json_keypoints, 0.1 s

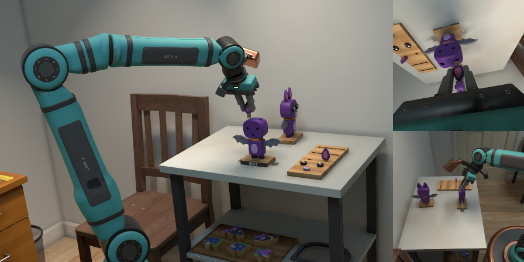R 424 -329 195, 43 -10 -90, 22 98 0, 24. Camera -1239 -808 642, 89 36 -28, 35 -93 -10
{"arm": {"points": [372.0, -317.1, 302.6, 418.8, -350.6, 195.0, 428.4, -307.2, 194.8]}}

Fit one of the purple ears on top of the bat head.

{"arm": {"points": [372.5, -315.5, 296.5, 421.7, -337.8, 188.9, 426.0, -318.3, 188.7]}}
